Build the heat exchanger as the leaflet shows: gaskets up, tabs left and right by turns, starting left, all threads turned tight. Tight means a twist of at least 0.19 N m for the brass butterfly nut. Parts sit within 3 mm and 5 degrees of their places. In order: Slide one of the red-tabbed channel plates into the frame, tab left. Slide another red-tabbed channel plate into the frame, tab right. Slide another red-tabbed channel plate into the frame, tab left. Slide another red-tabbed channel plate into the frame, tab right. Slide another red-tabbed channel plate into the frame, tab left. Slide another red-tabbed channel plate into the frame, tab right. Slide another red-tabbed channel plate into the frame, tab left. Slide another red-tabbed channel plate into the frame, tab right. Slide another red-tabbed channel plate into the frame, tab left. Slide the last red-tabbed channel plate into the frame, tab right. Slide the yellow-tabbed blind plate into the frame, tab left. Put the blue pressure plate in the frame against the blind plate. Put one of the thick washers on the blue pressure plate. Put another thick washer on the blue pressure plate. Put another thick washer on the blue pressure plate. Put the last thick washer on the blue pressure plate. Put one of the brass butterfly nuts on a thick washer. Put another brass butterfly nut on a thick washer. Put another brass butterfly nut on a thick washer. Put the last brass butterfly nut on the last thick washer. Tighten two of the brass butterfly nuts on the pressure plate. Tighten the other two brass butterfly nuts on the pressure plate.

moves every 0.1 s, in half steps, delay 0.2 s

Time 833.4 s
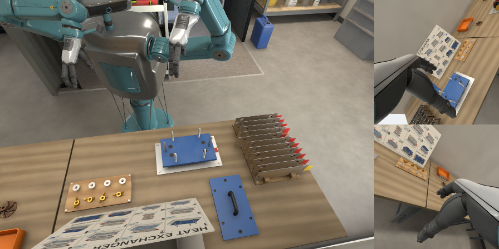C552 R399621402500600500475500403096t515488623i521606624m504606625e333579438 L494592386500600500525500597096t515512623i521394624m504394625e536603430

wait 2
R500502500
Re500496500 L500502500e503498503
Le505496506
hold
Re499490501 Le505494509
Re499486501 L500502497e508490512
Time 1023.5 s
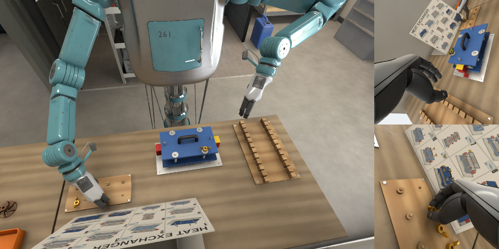C552 R427679304500600500566500425011t516532625i524558626m507559626e396610387 L556631371500600499542501591032t515477624i524430625m507430625e621567439

R500494503t500508498i499497498m500495499
R501476504t500508498
R505454506t500508498i499496498m499495498
R525432518500502500500t500509498
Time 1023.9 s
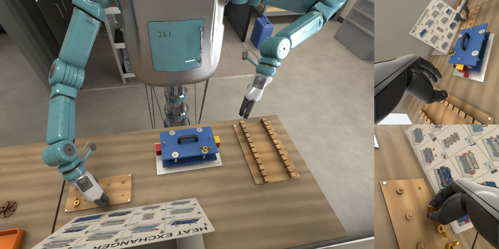C552 R427677304500600500566500425009t516533624i524556625m507558625e395609388 L556631371500600499542501591032t515477624i524430625m507430625e621567439

R549420534500504500500t500508498i499497499
R573422552500506500500t500509498m500495498
R590426563500508500500t500510497i499496499m500494498
R601430569501508499500t500511497
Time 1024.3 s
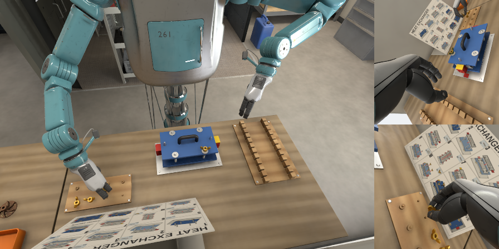C552 R437661311500600500564500423009t516534624i524556625m506558625e388608392 L556631371500600499542501591032t515477624i524430625m507430625e621567439

R604430570500508497500m500493497
R603430571501508499500
R603436571501508499500
R607452572500508500500
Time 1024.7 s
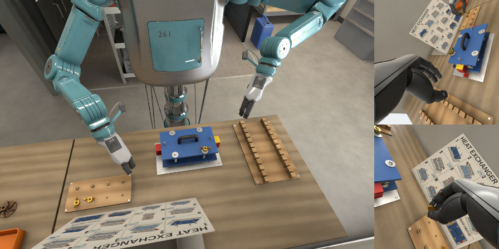C552 R458646327500600500559500419008t516534624i524556625m507558625e391611394 L556631371500600499542501591032t515477624i524430625m507430625e621567439

R611468577500508500500
R614484580501508499500
R615494581501508499500
R615500581500508500500
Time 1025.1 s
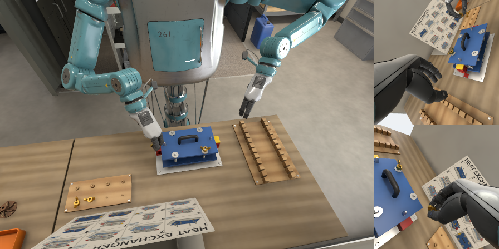C552 R478639341500600499554500416008t516534624i524556625m507558625e402616392 L556631371500600499542501591032t515477624i524430625m507430625e621567439

R614502580500510500500
R604514572500508500500
R589526562500506500500
R564544544501504499500
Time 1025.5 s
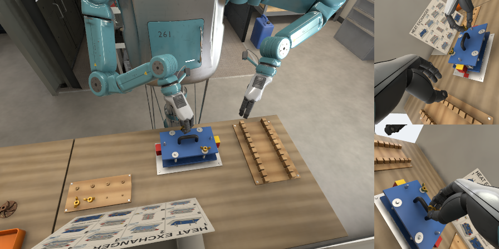C552 R502639358500600500548500412008t516534624i524556625m507558625e424623394 L556631371500600499542501591032t515477624i524430625m507430625e621567439

R540554528501502499500
R519546515500502500500
R508528506
R501514501t499507498i500498500m499494497
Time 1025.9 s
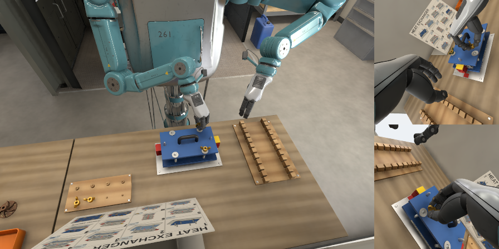C552 R515649367500600500546500411008t516534624i524556625m507558625e436626401 L556631371500600499542501591032t515477624i524430625m507430625e621567439

hold
hold
Ri499498499
Re496496490
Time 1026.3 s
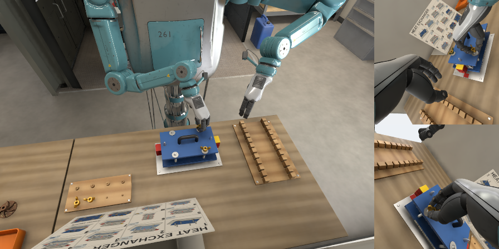C552 R515651367500600500545500411008t516534624i524556626m506557625e435627402 L556631371500600499542501591032t515477624i524430625m507430625e621567439

Re488484464
R500500500e482472440
R500500500e482462429
Re485456429
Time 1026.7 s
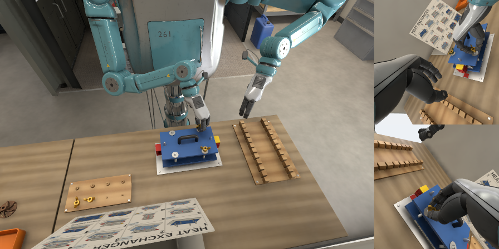C552 R515651367500600500545500411008t516534624i524556625m506557625e433624395 L556631371500600499542501591032t515477624i524430625m507430625e621567439

Rt499509497m500494497e491450432
Re493446435
Re498442439
Re503440442
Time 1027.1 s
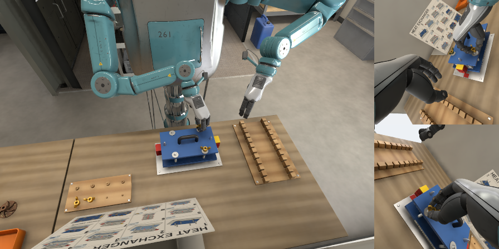C552 R515651367500600499545499411008t515534624i524556625m506557625e431613381 L556631371500600499542501591032t515477624i524430625m507430625e621567439

Re507442449
R501500499
R501502499e503486489
R503506500
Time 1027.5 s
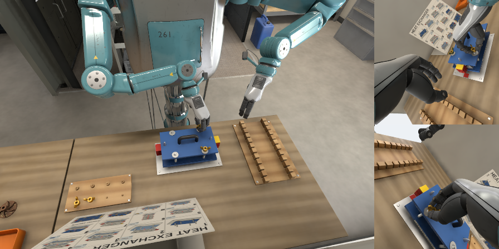C552 R515651367500600499545500411008t515534624i524557625m506557625e432603371 L556631371500600499542501591032t515477624i524430625m507430625e621567439

R503508500
R501510501
R500508500500508500500
R499504499500550500500e539516518
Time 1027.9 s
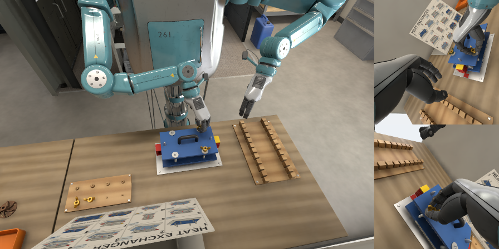C552 R515653367500600500545500411008t515534624i524557625m506557625e432603371 L556631371500600499542501591032t515477624i524430625m507430625e621567439

R497502497501590501500t498508498
R499502499501594501500t499510497e577528540
R497502500500578500500t499509498m500495498
R497502500500566500500t500510497m500494498e558490509
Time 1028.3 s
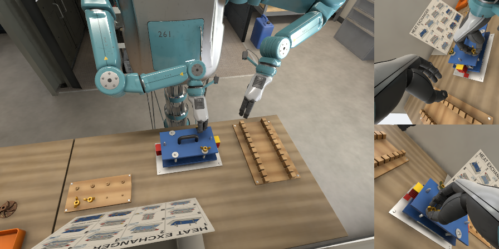C552 R515653367500600501497501400009t514533624i524556625m506557625e444608377 L556631371500600499542501591032t515477624i524430625m507430625e621567439

R497502500499554501500t500506498m500496498e550456480
R497500500499530501500t500501500i500499500m500499500
Rt500499500i500501500m500501500e510484490
R497498500t500499500i500502500m499502500
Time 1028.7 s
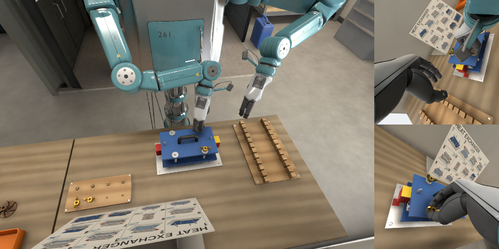C552 R515653367500600500460500408010t514532624i524556625m507558625e454603377 L556631371500600499542501591032t515477624i524430625m507430625e621567439

R500494500t500498500i500503500m499502500
R500486500t500498500i500503500m500502500e503478486
R499472499t500493500i500509500m500507500e505458473
R493454496500498500500t501493500i500511500m500510500e501440460
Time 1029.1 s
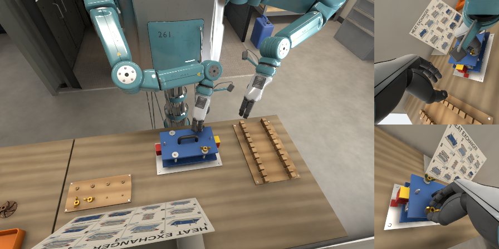C552 R515652367500600500459500409015t514530625i524559625m506560625e454601375 L556631371500600499542501591032t515477624i524430625m507430625e621567439

R479444487500494500500t501495500m500508500e486436456
R456448470501490501500e455438452
R431462456501484501500e427426446
R407480442500478500500e393420447
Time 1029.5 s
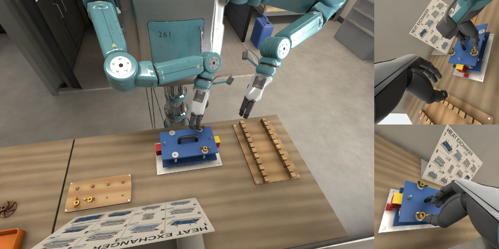C552 R510642364500600500463500407032t515523625i524570625m506570625e450588366 L556631371500600499542501591032t515477624i524430625m507430625e621567439

R392492432500474500500e369432464
R386498429501472501500
R386500429501470501500
R388504427500472500500
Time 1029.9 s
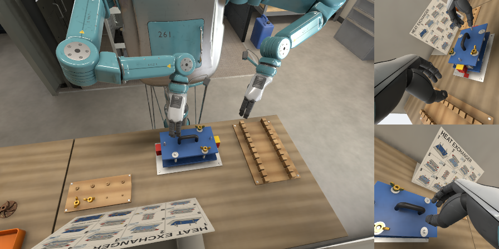C552 R488639350500600500481500402032t515523625i524570625m506570625e424574358 L556631371500600499542501591032t515477624i524430625m507430625e621567439

R388512427500472500500
R389526429500474500500
R392540432500474500500
R394550432500474500500
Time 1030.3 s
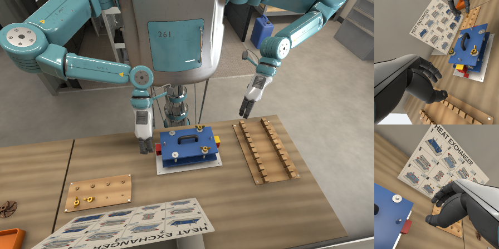C552 R465642334500600500502500400032t515523625i524570625m506570625e395569365 L556631371500600499542501591032t515477624i524430625m507430625e621567439

R396556433500474500500e436494543
R397556435499474499500e457496533
R397556435499474499500e472500523
R397558435500474500500e490500510
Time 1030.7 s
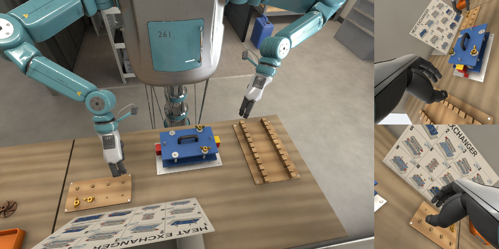C552 R442653320500600501521501402032t515523625i524570625m506570625e381568374 L556631371500600499542501591032t515477624i524430625m507430625e621567439

R403558438500476500500e512498489
R415556445499478499500e533492471
R435544454499482499500
R461528471497490500500
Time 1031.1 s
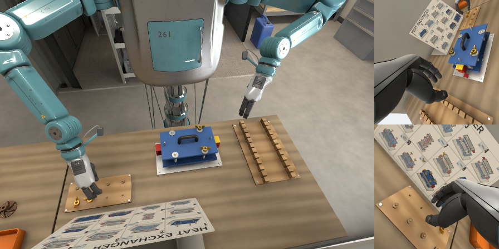C552 R421666307500600501538501408032t515523625i524570625m506570625e383568372 L556631371500600499542501591032t515477624i524430625m507430625e621567439

R482518487
R493512498
hold
hold
